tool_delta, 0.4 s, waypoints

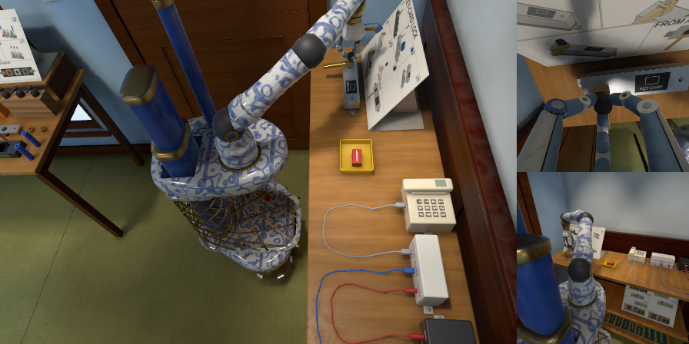R 201 983 1125, 0 100 1, -66 0 -75, 21, tips 0 -18 146, 16 10 146, -16 9 146. Base. Camera 1097, -14 84 53, 99 16 0

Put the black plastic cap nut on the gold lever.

R500499505500500496485t500513494i485491492m517490491 B500500500
